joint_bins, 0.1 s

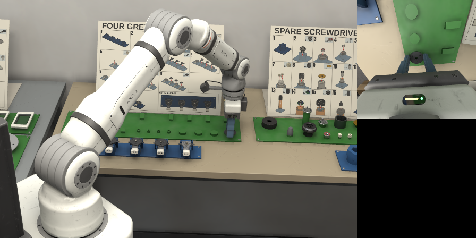R joints -5 54 76 0 50 -127, 713 62 21, 0 0 -100, 74 67 1, 37. Torso joints 480. Base. Camera -545 -913 1024, 62 59 -52, 70 -71 2

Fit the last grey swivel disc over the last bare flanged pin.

128 126 128 128 130 128 75 128 128 128 128
